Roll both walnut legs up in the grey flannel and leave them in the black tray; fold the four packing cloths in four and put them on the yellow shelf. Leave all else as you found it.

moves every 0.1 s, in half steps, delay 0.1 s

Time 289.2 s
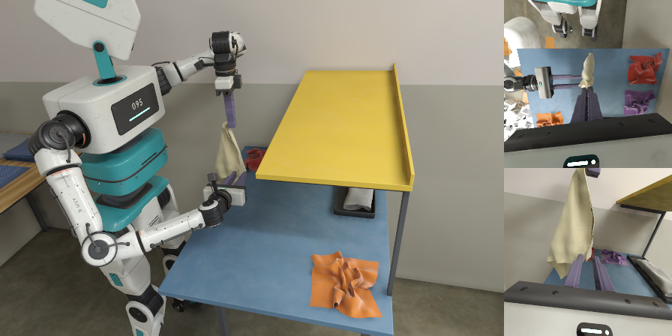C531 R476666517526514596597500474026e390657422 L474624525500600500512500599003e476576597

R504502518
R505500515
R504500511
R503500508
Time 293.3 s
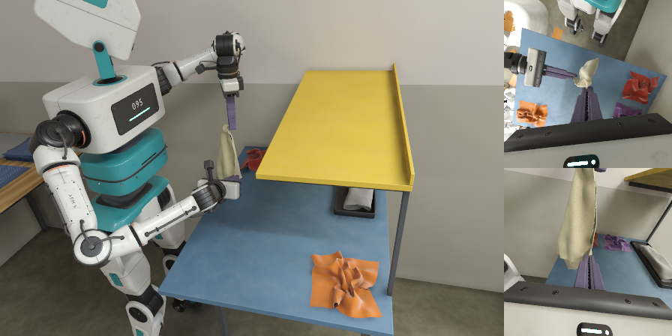C531 R472668513525536590596500473002e393646411 L474627526497600499482500598003e475576600

R491500474480498505500e512462475 L501508504499470503500
R491500474481498507500 L500508506499472503500
R491496474479500507500 L499508504499472503500
R488494472479500505500 L499508504499472503500
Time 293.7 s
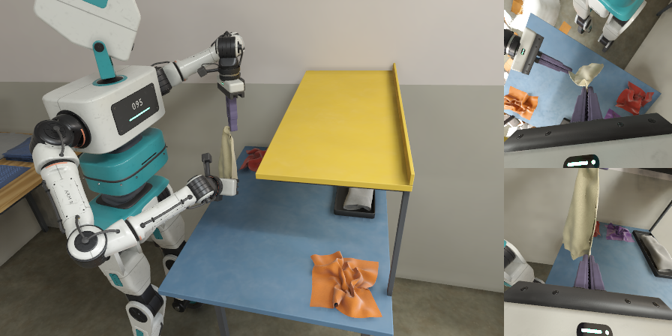C531 R470668506523551583596500474002e394639406 L474629527495600498458500591003e474576603

R490494472480500505500 L499508504499472503500
R491492474481500507500 L499508504497472503500
R491488474481500507500 L499508504497472503500
R489486474479498505500 L500508506497472503500
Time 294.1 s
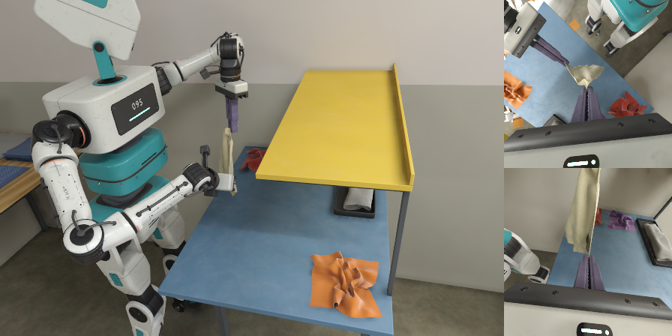C531 R468666500521564574596500473002e397632402 L474630528494600495440500580003e473578605

R490484476479498505500 L500508506499472503500
R492484477480500505500 L499508504499472503500
R490482478481500507500 L499508504499472503500
R491480480479500507500 L499508504499472503500e491498518
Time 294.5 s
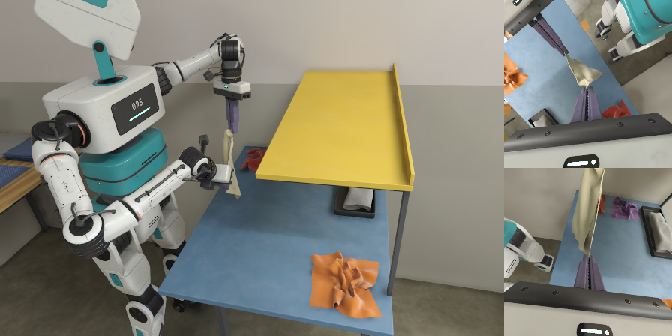C531 R466663496518574565596500474002e400625401 L474632529493599492426500568003e472579609

R492478484479500505500 L500508506496472501500
R493478486479500505500 L500508506496474501500
R493476486477500506500 L500510506497478503500
R493472487474498509500 L499510504497484503500
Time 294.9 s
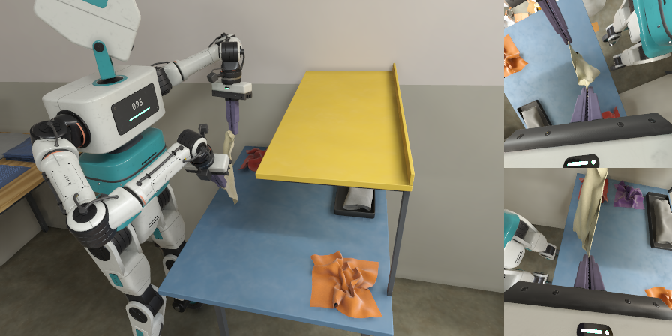C531 R464658491514585551596500473002e406618402 L474634531494599488413500548003e470580612

R493468487472498510500 L500510506496486501500
R493462487471500508500 L501510508496486501500
R493458487473500507500 L500512506496486501500
R493458487473500507500 L500512506496488501500
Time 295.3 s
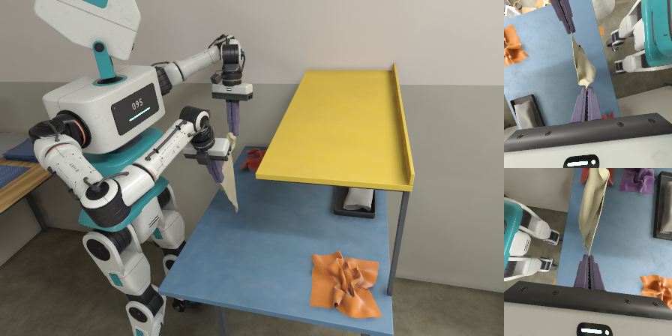C531 R462651488509594532597500474002e415607407 L474636532494599485407500538003e468581616

R495460491475500507500 L500512506496488501500
R495462493477500506500 L500510506496488501500
R494470496483500506500 L499506504496492501500
R497478497489500504500 L501504504498494501500
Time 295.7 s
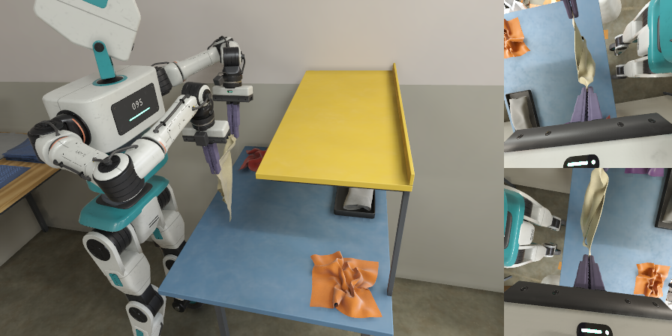C531 R461642486504599514597500474002e422597414 L474639533494598482404500529003e466584619

L501502502
hold
R500500500
hold
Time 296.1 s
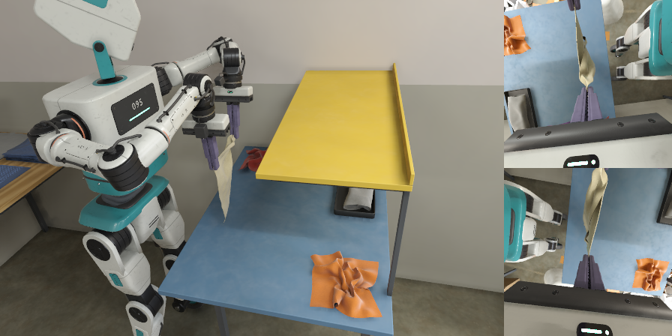C531 R461640486502600509596500474002e424594417 L474640534494598480404500527003e465584620

hold
hold
hold
hold
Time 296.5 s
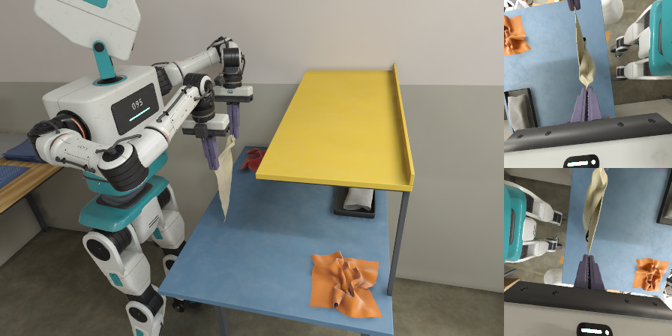C531 R461640486502600509597500474002e424594417 L474639534494598481404500527003e465584620

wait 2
R497500499 L496502501504500501500
R494502500503500501500 L494502502510500499500
R488502502505500502500 L491504503516500498500
R486502503507502502500 L487504505523502498500
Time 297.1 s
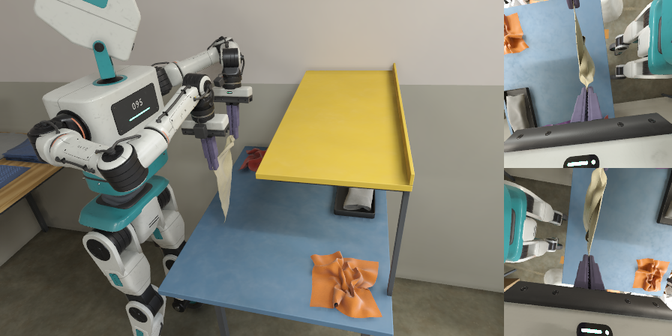C531 R460640486502600510597501474002e424594416 L473640534495599484404499527003e467583619

R484504503508502504500e488502485 L485504505525502500500
R482504502508500506500e488504485 L483504506527502499500e525474449
R482502504508500504500 L483504506527502499500e522470448
R482502504508500504500 L483504506527500497500
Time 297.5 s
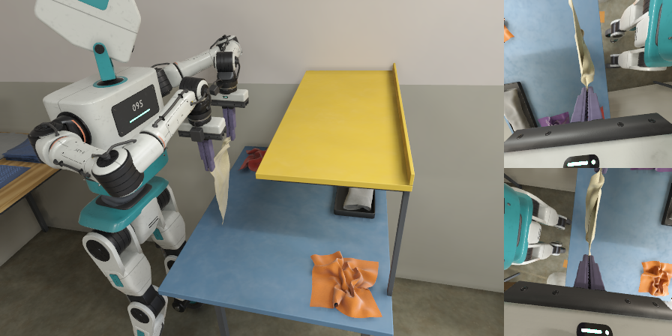C531 R457641486499599515596505473002e422595413 L470641535495600502404495528003e472579609

R482506502508500504500 L483506506527500497500
R484504503510500505500 L483502506527502499500
R482504504510502505500 L483502506527502499500
R482502502508502504500 L485502505525502500500e507472440
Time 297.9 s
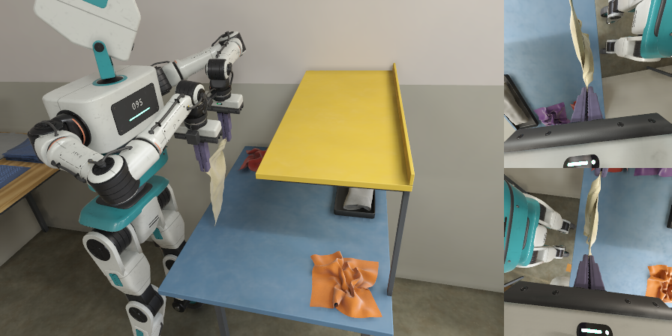C531 R453641487497598521596509474002e419598410 L466641536497598522404491527003e476575596

R484502503508500504500 L485502505525502500500e500462445
R486502503 L485502505521502499500e495462449
R490502501505500502500 L489502504516500498500e495470461
R492500501 L495500504510500499500e495480472
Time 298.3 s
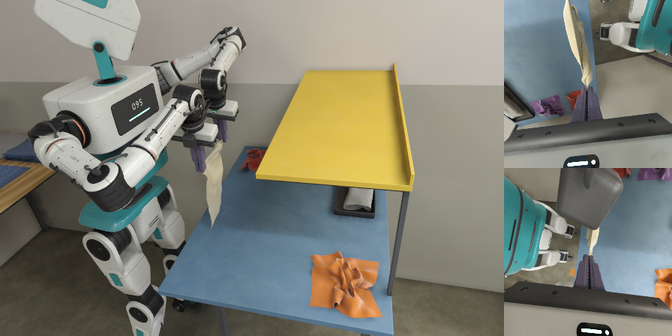C531 R449642488495596527596512474002e417600408 L463642537499592539405487527003e476568584

L497500503506500500500
hold
hold
hold
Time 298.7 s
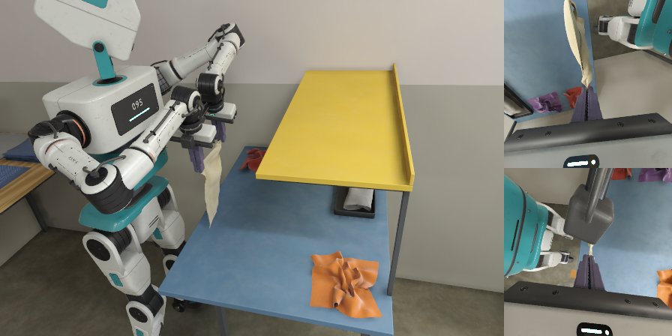C531 R448642488494596528596513474002e417601407 L462642538499590544405486526003e476565580

hold
hold
hold
hold
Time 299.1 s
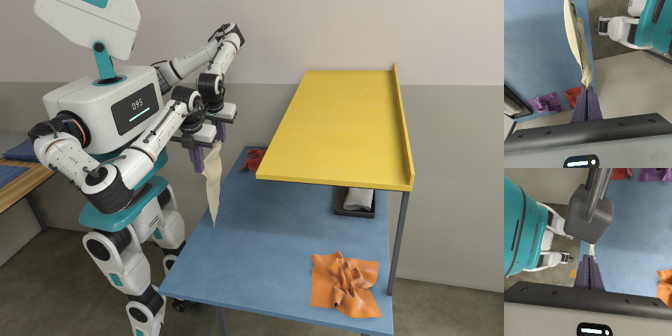C531 R448642488494596528596513474002e417601407 L462642538499590544405486526003e476565580

hold
hold
hold
hold
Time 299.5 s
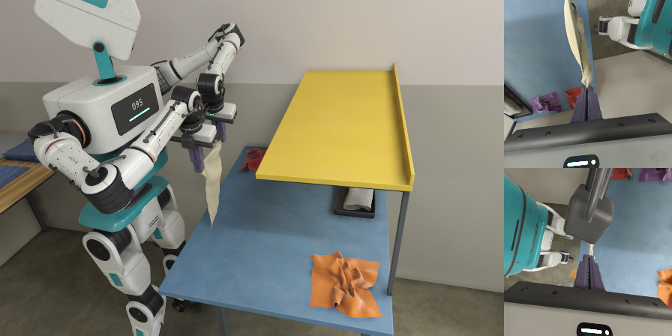C531 R448642488494596528596513474002e417601407 L462642538499590544405486526003e476565580

hold
hold
hold
hold
L502500499500506500500
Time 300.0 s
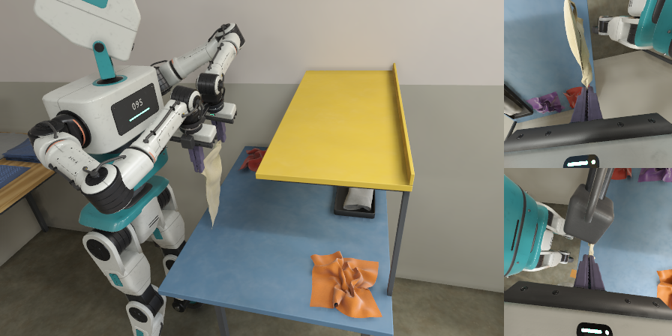C531 R448642488494596528596513474002e417601407 L462642538499590544405486526003e476565580

R502500499 L502500499499512503500
R502500499499500498500 L503502501497518503500
R502502499497500497500 L504502501495524504500
R502500499 L504500501495528504500
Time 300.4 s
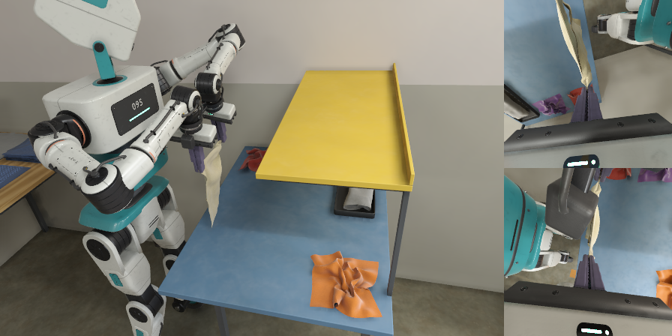C531 R449642488495596528596512474002e417601407 L462642537502591542408485537003e476566581

R504500499497500499500 L504500499495530504500
R503500497497500497500 L504500499495532504500
R502500499 L504500499495532504500e498498513
R502500499499500496500 L504500499495530504500
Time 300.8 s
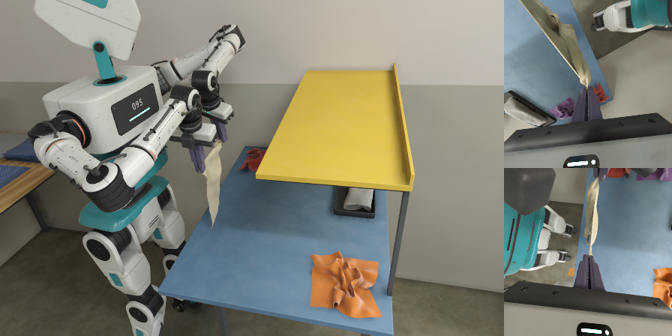C531 R449642488497597526596510473002e417600408 L463642537508592538418485555003e476567584

R504500499497500497500 L504500499495530504500
R504500499497500497500 L503502497495530504500
R502500499497500497500 L504502499495530504500
R502500499 L504500499493532505500
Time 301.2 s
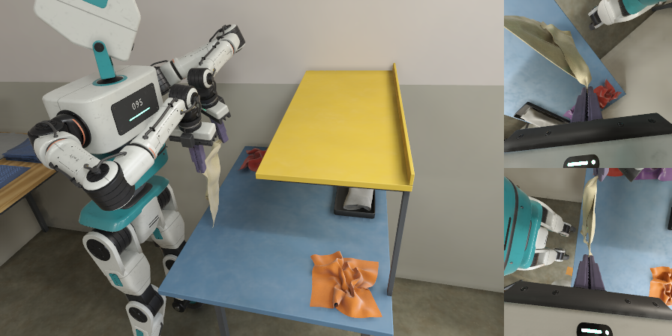C531 R450642488499597524596507473002e417600408 L464642537514594531435485575003e476567587

R502500499499500496500 L501500497493532505500
R502500499497500497500 L501500497495530504500
R502500499497500497500 L501500497496530506500
R504500501497500497500 L503500497496530506500e495504523
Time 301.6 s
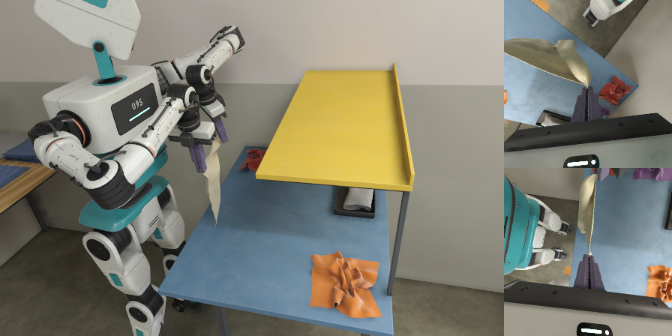C531 R450642488502598522596504473002e418599408 L464642536517596523455487588003e475569592

R504500501 L503500497495530504500
R502500499499500496500 L501500497495532504500
R502500499499500496500 L501500497493532505500
R504498499497500497500 L501500497493530505500
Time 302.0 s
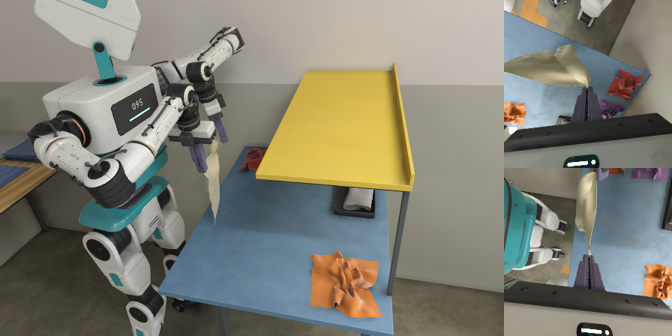C531 R451642488504598520596501473002e418598409 L465642535518597515477489597003e474571596

R504498499497500497500 L501500497495530504500
R504500499497500497500 L501500497495530504500
R502500499497500497500 L501500497495530504500
R502500499497500497500 L501500497495532504500
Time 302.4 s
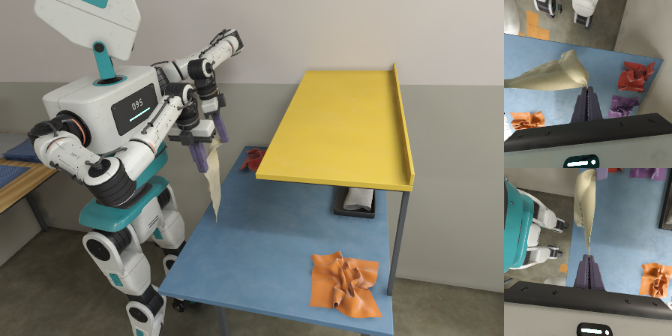C531 R452642487506598518596499473002e418598409 L465642535517598508497493600003e473574602

R502500499497500497500 L501500497493530505500e490508527
R502500499 L499500498495528504500
R502500499499500496500 L499500498495526504500
L499500498497520503500
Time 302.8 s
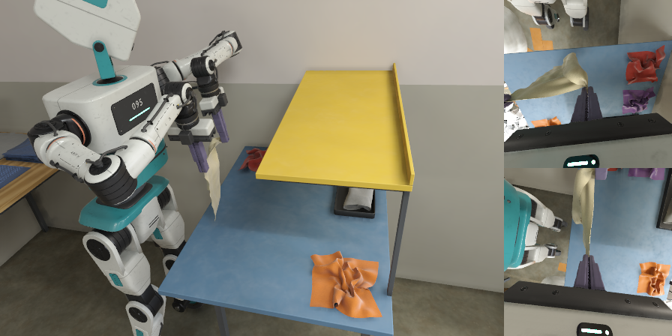C531 R452642487508598516596496473002e419597410 L465642534515599499522498598003e471576608

R502500499 L500500500499512503500
L500500500500506500500
R502500499498500501500 L500500500500502500500
hold
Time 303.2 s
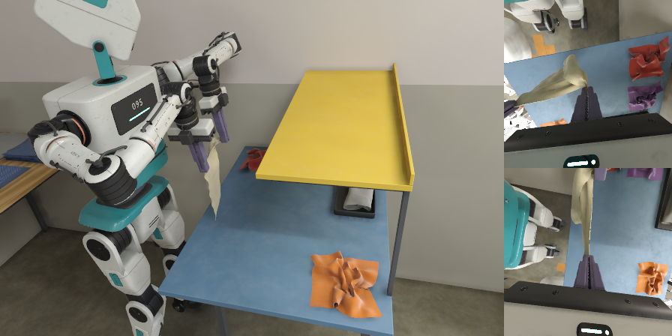C531 R452642487509598516596495473002e419597410 L465642534514599496530499595003e471578610

hold
hold
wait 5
R496510499499500498500 L499510503501498502500
R492520501496500495500 L499520503501496502500
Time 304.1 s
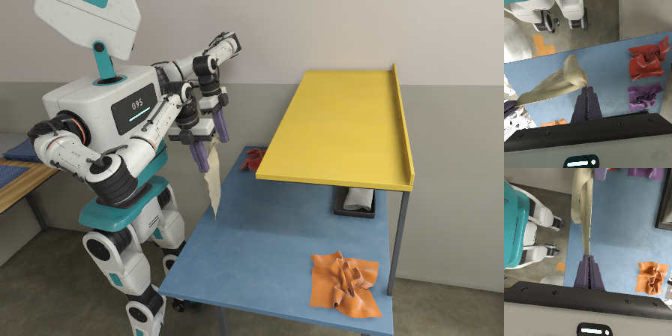C531 R453642487509598515596495473002e419597410 L465642534513599496529500596003e471578610

R492530501494500494500 L498530501499494504500
R496536499494500494500 L500538500499490504500
R505544496494500496500 L508544499499488503500
R519548493497500497500 L520548495497488499500
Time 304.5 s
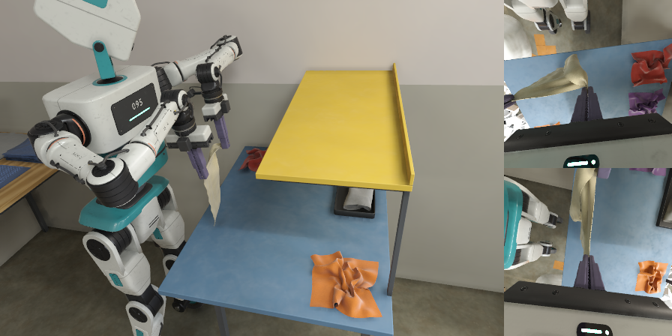C531 R451648488513598512596490474002e419599410 L465648534511599497524500597003e471581610

R535550490499500496500 L535550492497486499500
R548550485 L547550488497486497500e507518491
R554550483499500496500 L554550485499486496500
R555550483498500494500 L556548485497486497500
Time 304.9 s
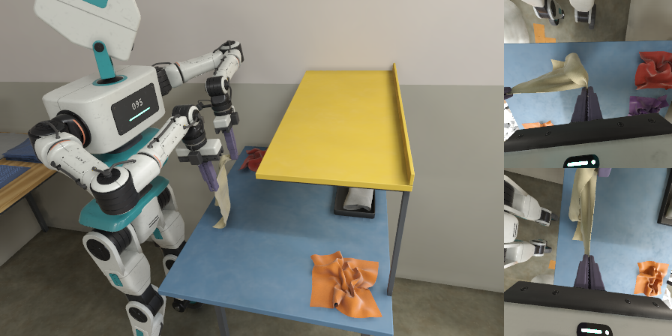C531 R459661485515598510596488474002e419604410 L473661532512599497513502599003e473586609

R554548485500500494500 L554548485496486495500
R549548487500500494500 L551548489495486493500
R546548486497500492500 L547550488495486493500
R546550486497500492500 L547550488494486494500
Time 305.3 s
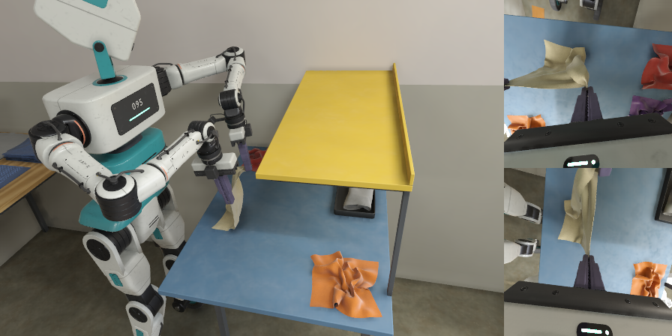C531 R469670482518598510596485474002e419610411 L483670530515599496503503600003e475591606

R549548487499500492500 L549548487495486493500
R549548487499500492500 L549548487495486493500
R548546485499502492500e503514509 L548546485495486493500e507518483
R546548486497502492500 L547546488494486494500e504516482
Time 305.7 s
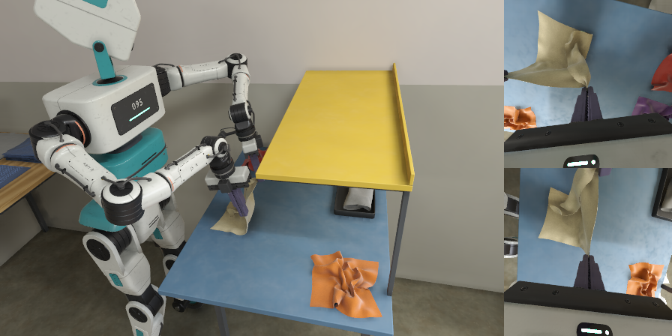C531 R481682479523597508595480474002e419615414 L495682526520598495492507599003e477596603

R547544488497500492500 L547544488494486494500
R545544489500500494500 L547544488494486496500
R546542486500500494500 L547544488495486498500
R546542486 L547542488497486497500
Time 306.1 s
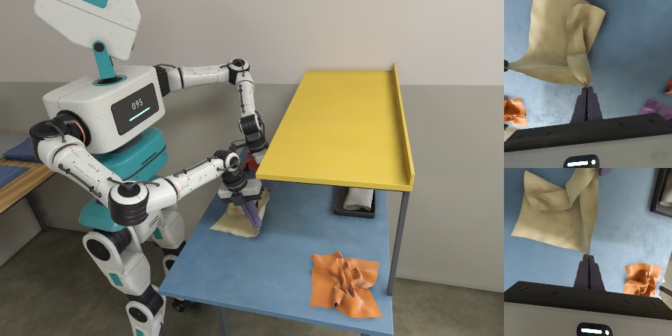C531 R491692476527596507594476474002e421618417 L505692524523597493481511598003e478601599

R545542489499500496500 L545540489497486497500
R542538487499500496500 L541538490495486498500
R537532489499500496500 L537532491495488498500
R529526492499500496500 L531526491495490498500
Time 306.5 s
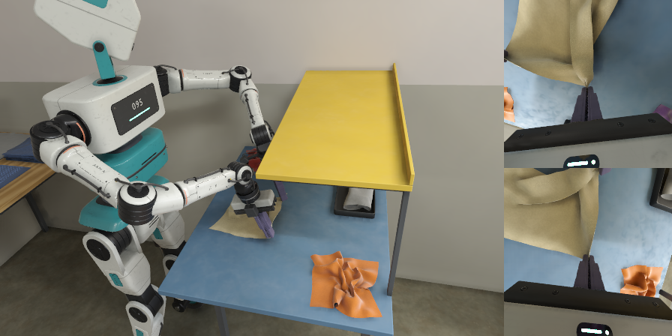C531 R500701473529596507593474475002e423622422 L515701521525597493472514595003e479606593

R523520494 L523520494497492497500
R517514494 L517514494497494499500
R511510496 L511510496
R506506500 L506506498500496500500
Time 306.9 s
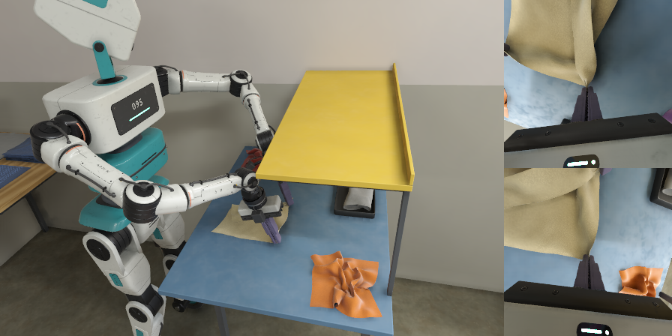C531 R505705472530595506593473475002e424624426 L519705520526596493467516593003e479609590

hold
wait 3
L500500500500500500533
hold
hold
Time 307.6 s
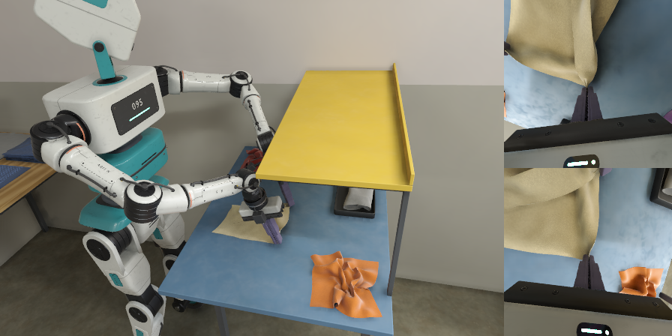C531 R505706472530595506593473475002e424625427 L520706520527596493466516593003e480610589

hold
hold
hold
hold
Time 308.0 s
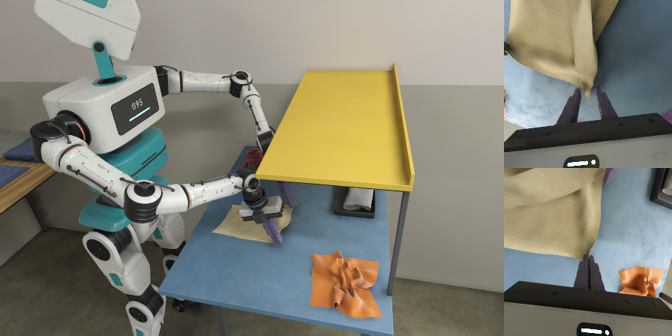C531 R505706472530595506593473475002e424625427 L520706520527596493466516593036e480610589

L500498500
L500496500
L500494500
L501486504
L501468508
